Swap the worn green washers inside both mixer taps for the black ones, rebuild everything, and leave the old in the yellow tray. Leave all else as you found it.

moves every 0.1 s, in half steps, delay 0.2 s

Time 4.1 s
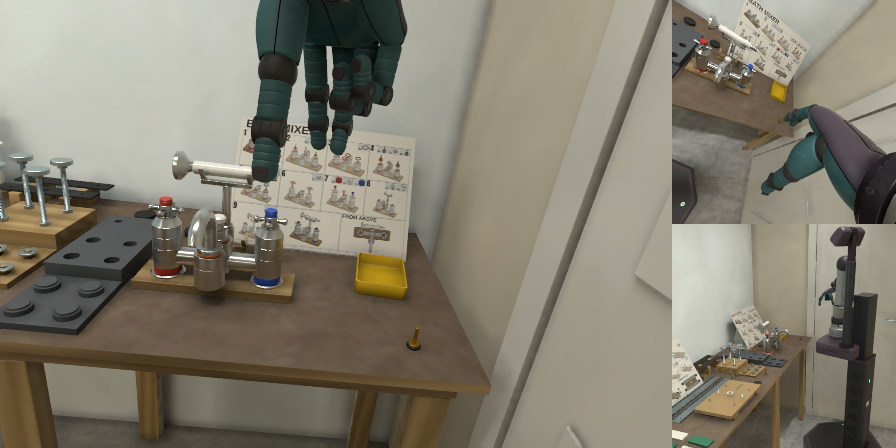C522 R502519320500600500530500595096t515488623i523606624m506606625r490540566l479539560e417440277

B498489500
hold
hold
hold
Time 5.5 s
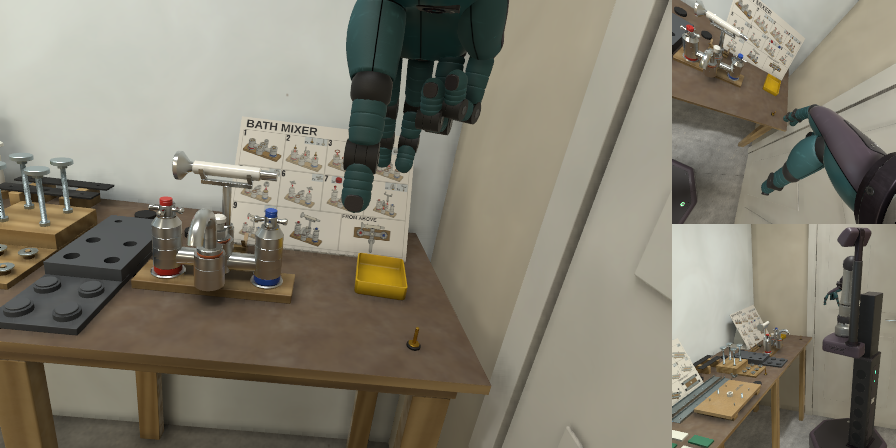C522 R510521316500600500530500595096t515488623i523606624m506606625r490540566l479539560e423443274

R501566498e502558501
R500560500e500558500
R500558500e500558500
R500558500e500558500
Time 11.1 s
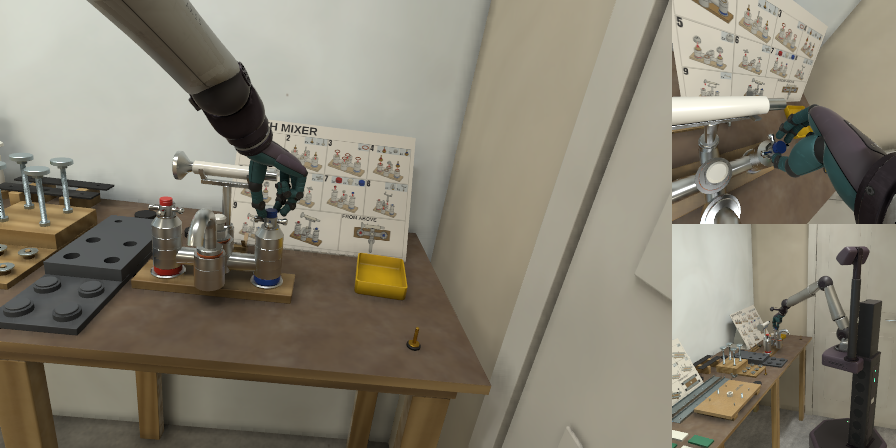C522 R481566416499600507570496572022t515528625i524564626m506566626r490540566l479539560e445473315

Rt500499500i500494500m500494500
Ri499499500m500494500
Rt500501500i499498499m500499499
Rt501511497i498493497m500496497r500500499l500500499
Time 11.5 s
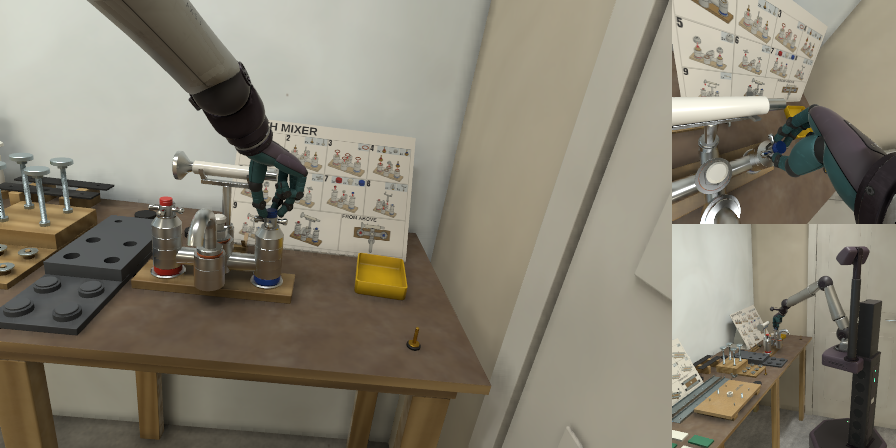C522 R481566416499600507570496571016t515528625i524559626m506559626r490540566l479539560e445473315

Rt502519494i498489496m500492496r500500497l501500497
hold
Rt501516495i498489497r500500497l501500497
R501496496r500500497l501500497
R499494496i498489496r500500497
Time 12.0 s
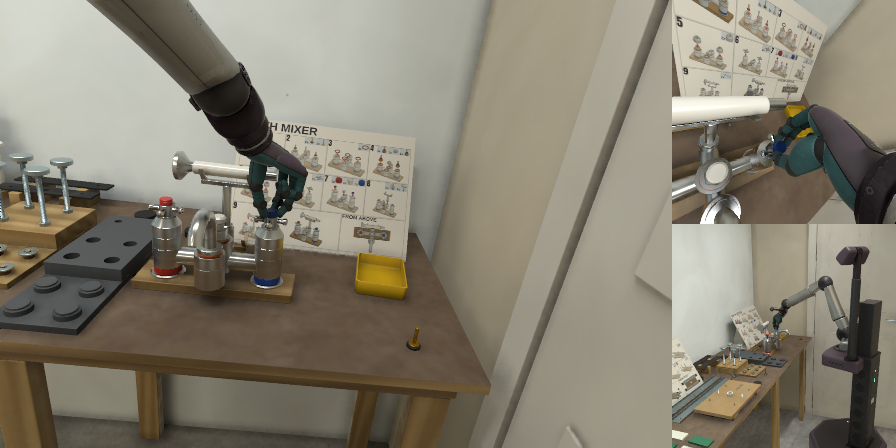C522 R481566416499600507570496571013t515531624i524558626m507559625r490540563l479539557e445473316

R499492496r500500497l500500498
Rt501517495m499492496r500500497l500500498
R499490497t501519493i497488495m499490495
Rt502522493i497486495m499489495r500501498l500501498
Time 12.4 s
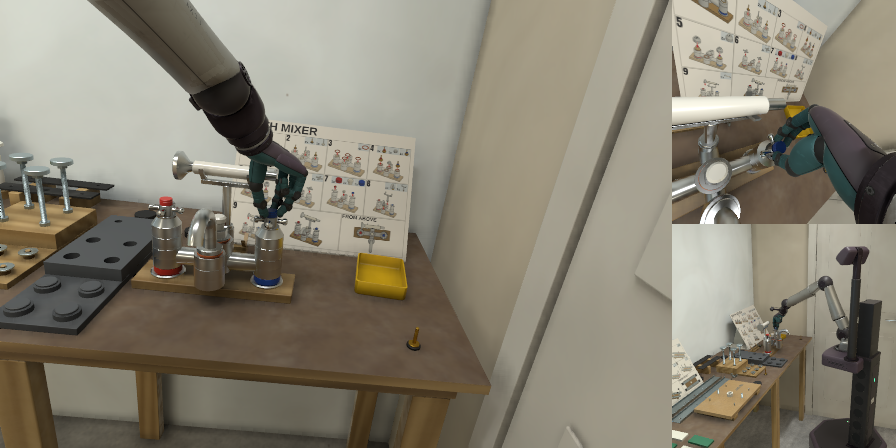C522 R481565416499600507570496571013t515531624i525558626m507559626r491540559l479539554e444473315

R501488498t502522492m499489494
R501486498
R501482498i496486494r499501499l500501499
R501482496t502519493i496488495m500491496
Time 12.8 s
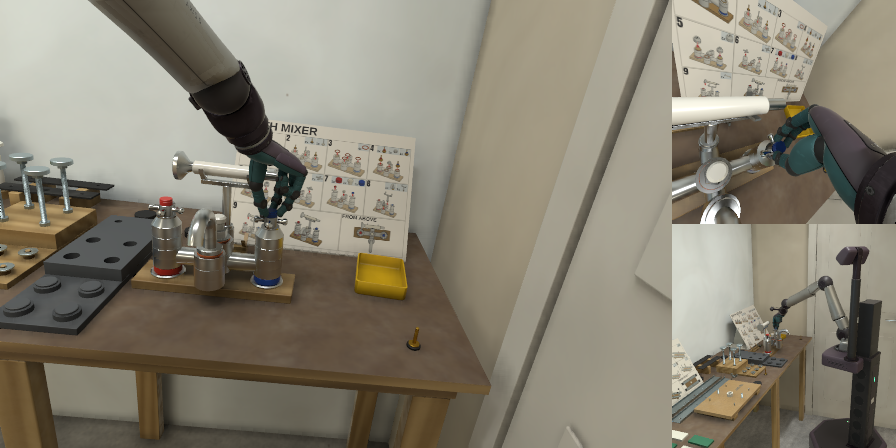C522 R481565416499600506570496571011t515531624i525557626m506558625r491541557l479540552e444473315

R501484498t501515495i497491496m500493497r499501499l500501499
R501486498r500502499
R501488498l500501500
Rm501494498
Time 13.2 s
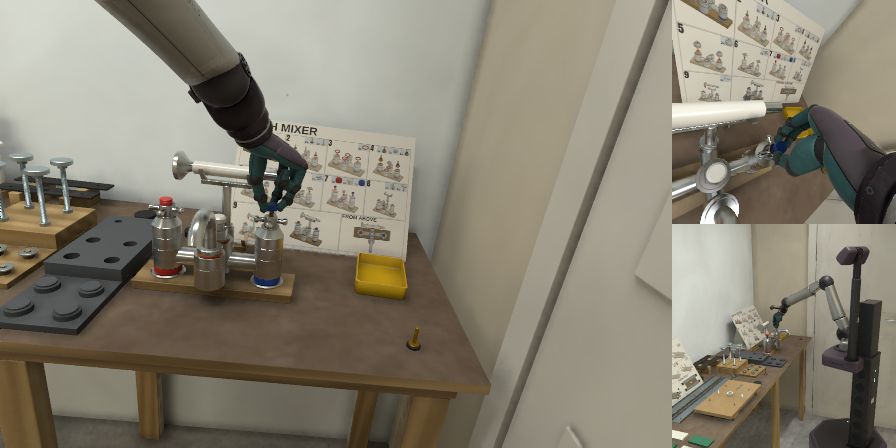C522 R481562416499600507570496572011t515531624i525557626m505558625r490542556l478541551e444472314

hold
hold
R501472498t501514496i497491497
R504456495500502500500t501512496m500494497
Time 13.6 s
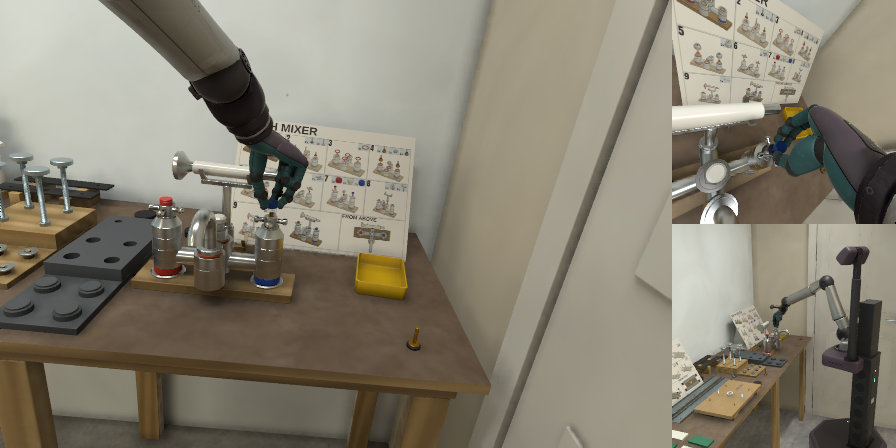C522 R481562416499600507570496572011t515531624i525557626m506558625r490543556l478542551e445472314

R517472476500510500500t501511497i497492498m500495498
R533514454500518500500t501510497
R547562434500524500500m500496499
R556590426500528500500t501510498m500497499
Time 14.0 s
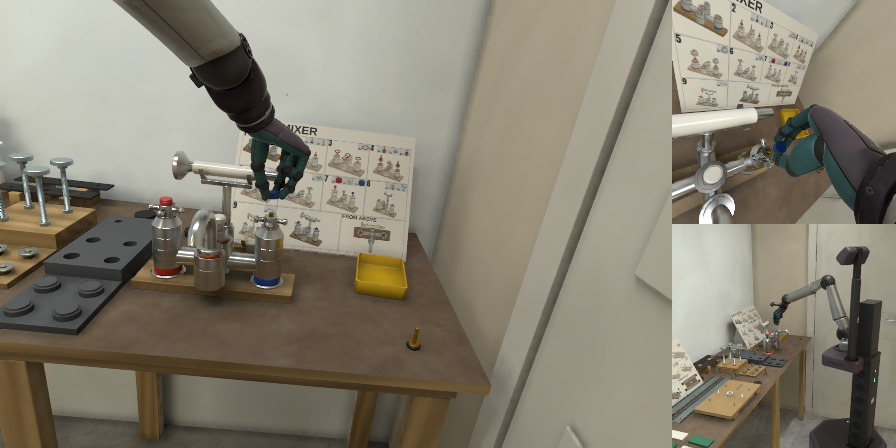C522 R483558414499600507573496569013t515530624i524558626m506558625r490543556l478542551e444471311

R554610426500530500500t501510498i499492497e492512529
R549622433500532500500t501510498e486522550
R542632443500532500500i499493497e479534571
R533636454500530500500e469546589
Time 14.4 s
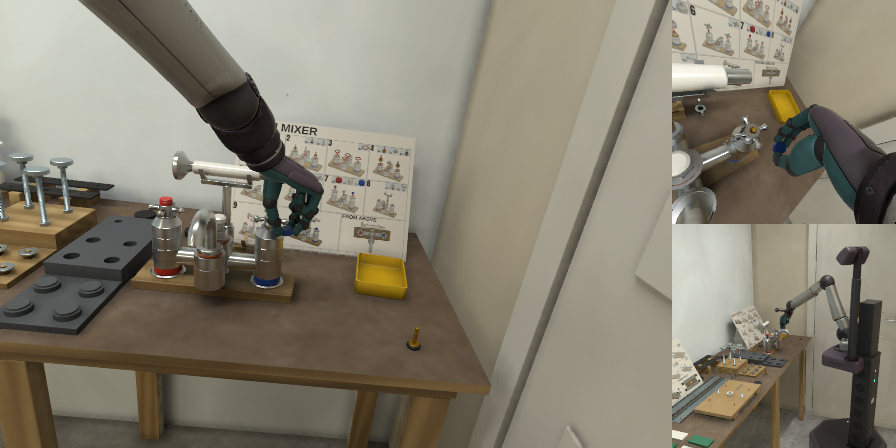C522 R491573403500600507582496557013t514530624i525557626m506558625r490543556l478542551e443472314

R523628466498524499500t502510497i498494498e463554593
R515612476499516497500e460556588
R507588486e466550573
R505564491501504498500e472542556
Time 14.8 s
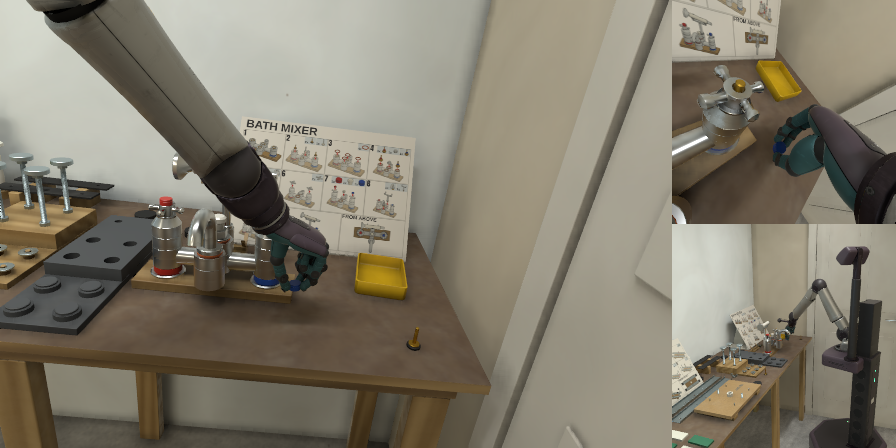C522 R495594397501600506589497545013t514530624i524558626m507558625r490543556l478542551e438480328

R501538496e482528534
Re490516518
R501506498
hold
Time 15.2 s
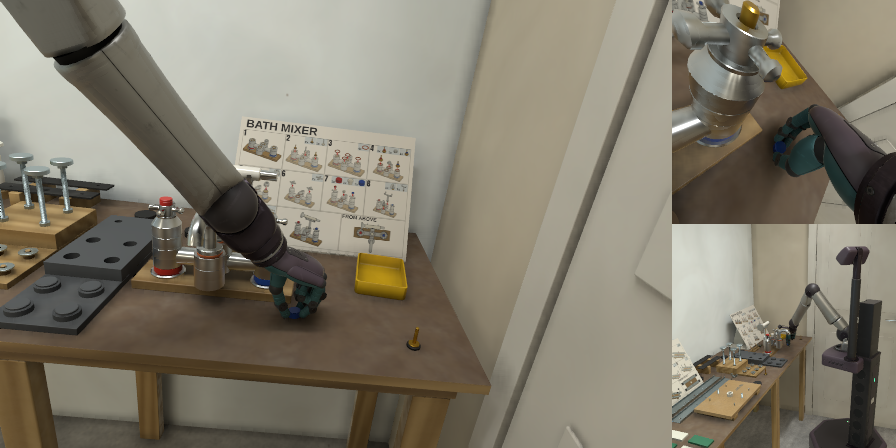C522 R496602396502600506590496543013t515530624i524558626m507558625r490543556l478542551e434485335

hold
hold
Rt501505499i499496499m500499500
Rt499500500i500499500m500499500
Rt500498500i500502500m500502500
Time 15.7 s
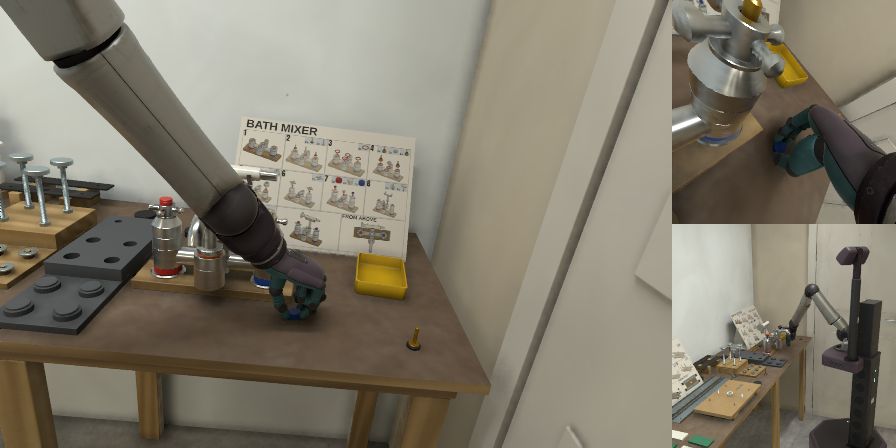C522 R496602396502600506590496543013t515530624i524559626m507558625r490543556l478542551e434485335

Rt500496500i500504500m500504500
Rt500490500i500514499m500513499r500499502l500499501
Rt500488500i499513499r500497503l501498505
Rt500489500i499507499m500507500r500498506l500499503
